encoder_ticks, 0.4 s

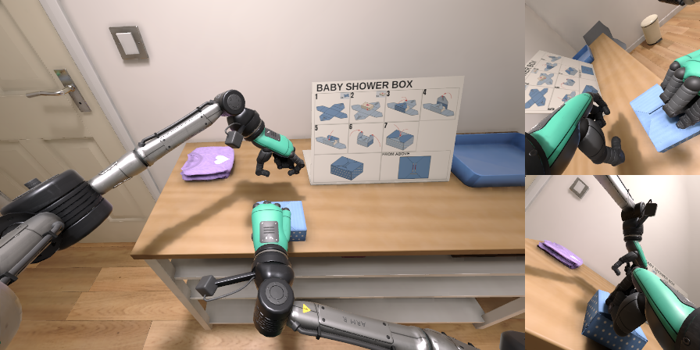R joints 52 18 -86 115 -35 -80 81, 461 111 64, 66 17 -74, 72 17 68, 0, tips 21 44 80, 18 45 124, 6 43 74, -10 40 66, -22 39 60. L joints 74 37 -57 83 90 -74 -40, 573 96 99, 0 -1 -100, -23 97 -1, 29, tips 16 -17 107, 16 -77 108, 6 -44 74, -10 -40 66, -21 -39 60. Torso joints 196. Base. Camera 168 22 470, 72 21 -66, 24 -97 -4
2638,2251,1067,3354,1649,1141,2964,0,21,44,80,18,45,124,6,43,74,-10,40,66,-22,39,60,2888,2469,1402,2997,3074,1212,1597,29,16,-17,107,16,-77,108,6,-44,74,-10,-40,66,-21,-39,60,196,0,0,2048

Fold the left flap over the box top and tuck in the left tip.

2639,2248,1068,3353,1650,1140,2963,0,21,44,80,17,48,124,6,43,74,-10,40,67,-22,39,60,2888,2469,1402,2997,3074,1212,1597,28,16,-17,107,15,-77,108,6,-44,74,-10,-40,66,-20,-39,60,196,0,0,2048
